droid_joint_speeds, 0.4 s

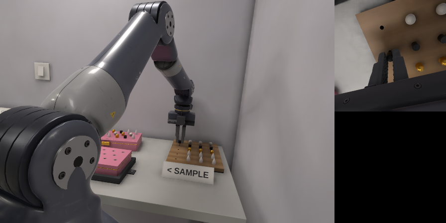R joints -10 55 59 0 65 -14, 631 98 903, 1 0 -100, 40 -92 0, 11. Torso joints 507. Base. Camera -51 -260 1174, 83 52 -19, 54 -84 6

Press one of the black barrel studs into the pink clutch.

[-0.12, -0.41, 0.32, 0.00, 0.09, 0.12, 1.00, 0.000, 0.000, 0.000, 0.000]
